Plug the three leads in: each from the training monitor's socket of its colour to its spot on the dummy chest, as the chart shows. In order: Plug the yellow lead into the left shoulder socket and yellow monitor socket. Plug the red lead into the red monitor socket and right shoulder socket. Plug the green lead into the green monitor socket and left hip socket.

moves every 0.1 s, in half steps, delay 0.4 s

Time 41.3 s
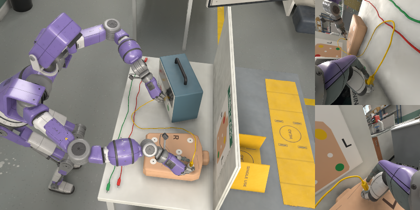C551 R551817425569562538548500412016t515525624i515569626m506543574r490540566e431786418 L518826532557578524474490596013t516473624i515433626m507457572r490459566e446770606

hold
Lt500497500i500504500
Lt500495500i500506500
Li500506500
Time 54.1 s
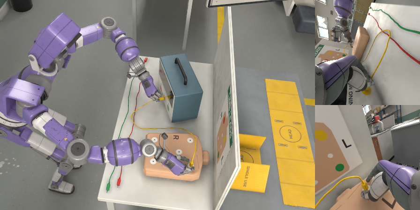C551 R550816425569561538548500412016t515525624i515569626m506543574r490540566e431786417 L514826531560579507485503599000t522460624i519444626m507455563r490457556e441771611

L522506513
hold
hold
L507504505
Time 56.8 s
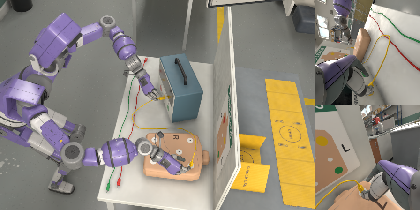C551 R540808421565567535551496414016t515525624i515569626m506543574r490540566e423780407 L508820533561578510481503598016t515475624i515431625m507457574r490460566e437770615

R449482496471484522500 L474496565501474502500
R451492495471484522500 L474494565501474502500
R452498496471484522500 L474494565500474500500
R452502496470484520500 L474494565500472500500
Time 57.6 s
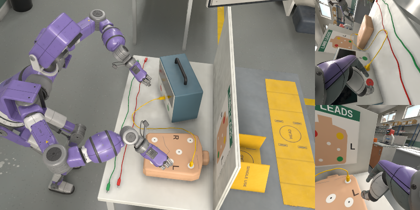C551 R519800418537592514571482433016t515525624i515569626m506543574r490540566e413769399 L496816558554579530449503586016t515475624i515431625m507457574r490460566e420770628

R452506499471484522500 L483502567501474502500
R452506499470484520500 L490506569500472500500
R453508498472484519500 L499510569500474500500
R453510498473484521500 L506514571501474502500
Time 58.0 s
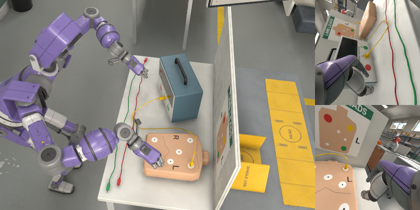C551 R509801417524597500580480444016t515525624i515569626m506543574r490540566e410767397 L492815570548579539436502576016t515475624i515431625m507457574r490460566e411770633

R448518497471484522500 L509518572501474502500
R445528497471484522500 L510520573501474502500
R442540497470484520500e482500492 L509518572500474500500
R439552497470484520500e478504490 L510518573502474499500
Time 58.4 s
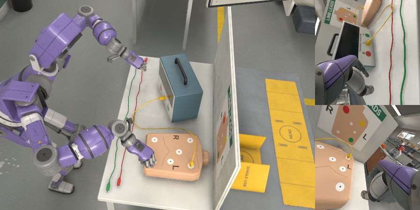C551 R499803415512598481589481458016t515525624i515569626m506543574r490540566e406766395 L490817585540579547422502563016t515475624i515431625m507457574r490460566e404770635

R438560495471484522500 L510518573503474500500
R435568495471484522500 L510518573501474502500
R441564495474486519500 L508516564500478500500
R448554497479488515500 L507514557500480500500
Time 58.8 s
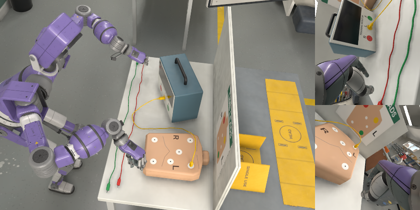C551 R487809414501592462595487472016t515525624i515569626m506543574r490540566e402766393 L491821600530579553412501548016t515475624i515431625m507457574r490460566e401770636

R463538497483492511500 L505510540500486500500
R477526498489494509500 L505506525500490500500
R489514499 L502504512
hold
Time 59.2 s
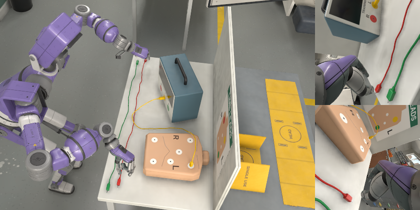C551 R474821412494583444599496484016t515525624i515569626m506543574r490540566e399770391 L493824614520579558405500532016t515475624i515431625m507457574r490460566e400770636

hold
hold
hold
hold
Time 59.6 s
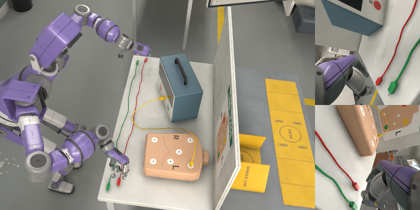C551 R470826412492579439599500488016t515525624i515569626m506543574r490540566e398771391 L493825619516579559403500526016t515475624i515431625m507457574r490460566e400770636

R500498500
R503496500
hold
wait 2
R497512500t500501500i500498500 L501510502t500499500
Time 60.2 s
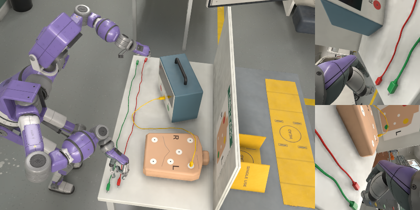C551 R470825412492579439599500487016t515525624i515569626m506543574r490540566e398771391 L493825619516579559404500526016t515475624i515431625m507457574r490460566e400770636

R496524498499498498500t500509498i501490498m500501499r500500499 L503524503501502502500t501494499i501506499m500500499
R496538498t500502500i500497500m500501500r500500501 L503536503t500498500i500502500m499500500
R497542500t501508499i501491498r500500499 L504540502t500496499i500504499
R498536501t502516496i503484495m500500497r500500497 L501534502t501491498i501509498m500500498r500499498
R500526500t500498501i500503501m500500501r500500501 L500526500t500499500i500501500m500499500r500500501
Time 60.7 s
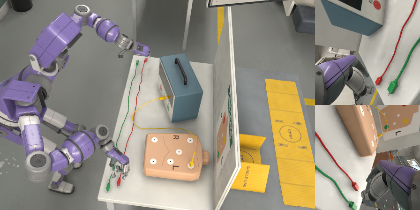C551 R470827412492579439599500487015t515525624i515569626m506543574r490540566e398772391 L493827619516579559404500526016t515475624i515431625m507457574r490460566e401770636

R500514500r500500501 Lt501494499i501505499m500499499r500500499
Rt500491502i498511502m500500502r500500502 Lt499506502i499494502m500500502r500500501
Rt500495501i498504501 Li499496501
Rt500499500i499501500 Lr500500501
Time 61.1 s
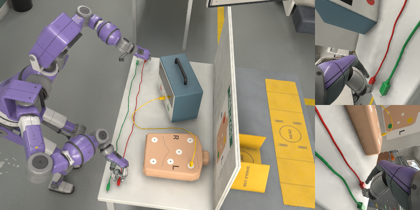C551 R470834412493578438599499488000t515535623i517557623m506544572r490540564e399774392 L494834619516579559404499527005t516467623i516439624m506457573r490460565e402771636

Rt500506500i500496500 L501500502t500497500i500502500
Rt500508500i501492500 Lt500493500i500505500
Rt500506500i501493500
Rt500506500i501493500 Lt500494500i500505500
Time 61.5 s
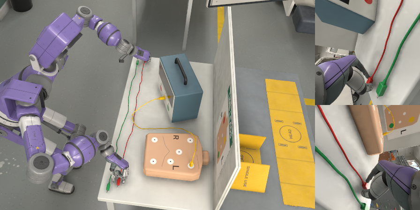C551 R470835412493579439599500488014t515527625i515568626m506544574r490540566e399775392 L494835619516579559404499527011t515471625i515434625m506457574r490460566e402772636

Rt500505500i501493500 Lt500495500i500505500
Rt501506498i501492498 Lt501495498i501505498
Rt502518493i503481492m500500498r500500498 Lt502483493i503517493m500500497r500500498
Rt504529486i506471484m500500497r500500497 Lt503472487i505527487r500500497
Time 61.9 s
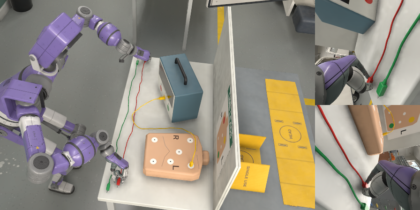C551 R470835412493579439599500488004t515533625i516561626m506544574r490540566e399775392 L494835620516579559404499527003t515466625i515438626m506457574r490460566e403772636

R500498500t504532484i506469483m500500497 L499500498t504468485i506529486m500500497
R500490500503500497500t504533485m500500497r500500497 L495496497t504470486m500500497r500500497
R500478500507502496500t504532485m500500497r500500497 L490490495503502500500m500500497r500500497
R504460502515506493500m500500497 L484480490503506500500m500500497
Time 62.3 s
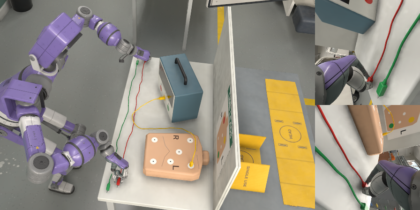C551 R470835412493579439599500488001t515535624i516558626m506544572r490540564e399775392 L494835620516579559404499527000t515464624i516441625m506457572r490460564e403772636

R512444505519508489500m500500497r500500497 L479472484501508502500m500500497r500500497
R525432510525512486500 L477470473503510503500
R536426517531514484500t505532485m500500497r500501497 L478470461504514505500m500500497r500499497
R545424522533514483500 L484472451505520506500
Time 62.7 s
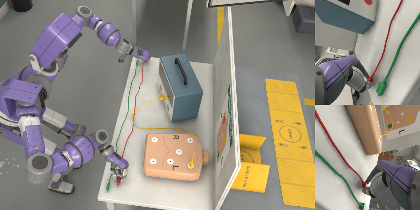C551 R470832412494581441599498487000t514535624i516557625m506544569r490540561e396773391 L493834619517578560404499528000t515463624i516441625m506456569r490460561e401771636

R549424527533514480500 L491472440506524508500m500500497r500499498
R552430527531514481500m500500497r500501499 L497476432506526508500
R556438529531514481500 L500478429506526508500
R559452532533514483500 L501480431508526509500m500499498r500499499
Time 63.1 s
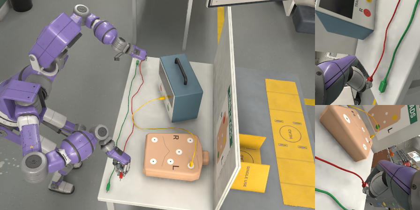C551 R477817416499592461597491477000t514535624i517557625m506544566r490541558e396769390 L488827611521577560408496538000t515463624i516441625m507456566r490459558e398770637

R564462535534514481500t506532485m500501499r499501499e534486515 L501480428508528509500
R571478537533514480500e541492520 L501482428508528509500
R576486540533514480500e546506524 L500482426506528508500
R578496542533514480500e546514526 L503490426506528508500e548500483
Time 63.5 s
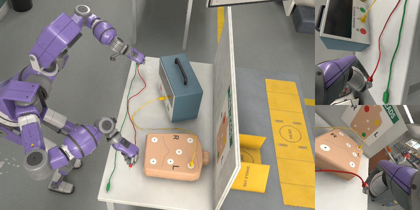C551 R488804423509598482592485464000t514535624i517557625m506544563r490542557e402767393 L488822597528575560417488554000t515463624i516441625m507456564r490458557e404770635

R575496541533514480500 L507494425506528508500
R576494543533514480500 L510500423508528509500
R575498541531514481500 L510510423508526509500
R578498542533514480500 L512512419506528508500
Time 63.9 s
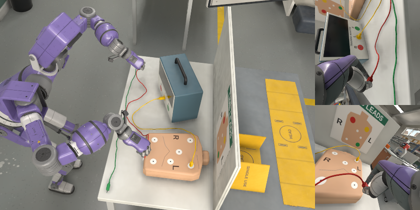C551 R502801430519598501587484453001t515535624i517557625m506545562r489543556e411767397 L488819584535574557428482567000t515463624i516441625m507455563r490458556e412771632

R578498542534514481500 L512514419506528508500
R576496543533514480500 L513514420506528508500
R576498543531516481500 L514514425508526506500
R572502541531514481500 L518514438507524505500
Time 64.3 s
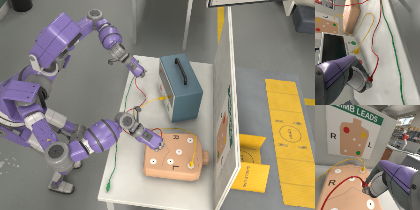C551 R518800440533592521579485441001t515535624i517557625m506545562r489543556e420770404 L490819568541573554444473578000t515463624i516441625m507455563r490458556e425772625

R571510540530514482500 L524514451505522506500
R561520535525512484500 L533512474504516505500e525498474
R554528533522510486500 L536512490503514503500e514494485
R545534525518508487500 L537510503501510502500
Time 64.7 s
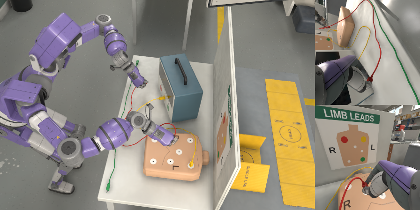C551 R534799449547580537571491430001t515535624i517557625m506545562r489543556e429775413 L494822552548573550461467586000t515463624i516441625m507455563r490458556e437773616

R534532518513506491500 L532510507501508502500
R520526512509504495500 L525506508
R514518507505504496500 L517504504501504502500
R507508505503502497500 L508502503
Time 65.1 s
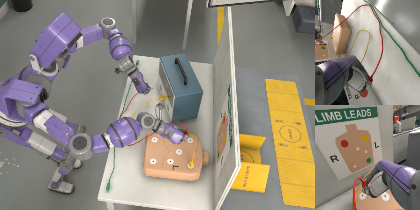C551 R548804458559566547564497424001t515535624i517557625m506545562r489543556e435780422 L501825547551573546473463589000t515463624i516441625m507455563r490458556e440773612

Rt507532485i506470485 L504500502500500500500
hold
R499500498
hold
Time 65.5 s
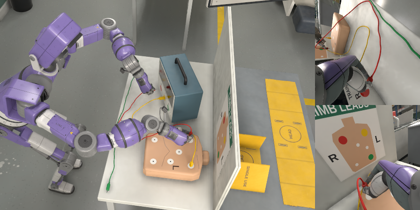C551 R552808460562562549563499422001t515535624i517557625m506545562r489543556e437783426 L505826548552573545476462589000t515463624i516441625m507455563r490458556e441773612

hold
hold
R502504499 L504500502
R502510499498500501500 L508500503
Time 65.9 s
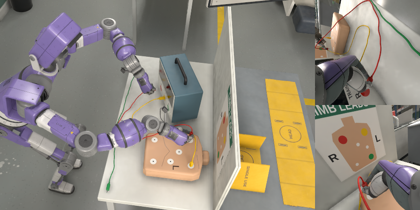C551 R552808459562561549563499422001t516536624i516558626m507545562r489543556e437783426 L505826548552573545476462589000t515463624i516441625m507455563r490458556e441773612

R502516499t502532485i506468483 L512498505
R502518499497500500500 L515498505
R502518499 L515498505
R502516499 L514500504
